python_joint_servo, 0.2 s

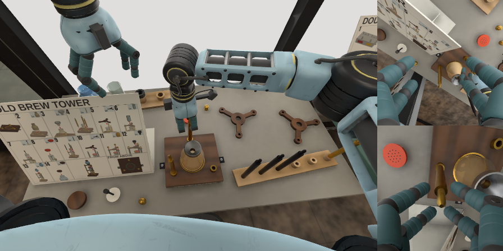R joints 89 8 -95 92 -91 85 64, 406 52 162, -1 -1 -100, -94 -35 1, 25, tips 18 -20 131, 19 21 131, -19 13 129, -19 -13 128. L joints 126 56 -100 117 -63 99 21, 384 202 359, 0 0 -100, 77 -64 0, 65, tips 18 41 131, 19 -40 131, -19 -40 131, -19 40 131. Torso joints 672. Base. Camera 122 9 617, 52 6 -85, 11 -99 0
right.servo_j([1.551, 0.134, -1.661, 1.600, -1.591, 1.490, 1.115])
right.gripper.move(0.025)
right.move_thumb(0.018, -0.020, 0.131)
right.move_index(0.019, 0.021, 0.131)
right.move_middle(-0.019, 0.013, 0.129)
right.move_ring(-0.019, -0.013, 0.128)
left.servo_j([2.197, 0.983, -1.738, 2.040, -1.102, 1.734, 0.375])
left.gripper.move(0.065)
left.move_thumb(0.018, 0.041, 0.131)
left.move_index(0.019, -0.040, 0.131)
left.move_middle(-0.019, -0.040, 0.131)
left.move_ring(-0.019, 0.040, 0.131)
torso.move(0.672)
base.move(0.000, 0.000, 0.000)

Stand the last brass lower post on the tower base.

right.servo_j([1.603, 0.136, -1.609, 1.605, -1.538, 1.547, 1.115])
right.gripper.move(0.069)
right.move_thumb(0.018, -0.043, 0.131)
right.move_index(0.019, 0.043, 0.131)
right.move_middle(-0.019, 0.041, 0.131)
right.move_ring(-0.019, -0.042, 0.131)
left.servo_j([2.197, 0.984, -1.738, 2.042, -1.102, 1.734, 0.375])
left.move_index(0.019, -0.041, 0.131)
left.move_ring(-0.019, 0.041, 0.131)
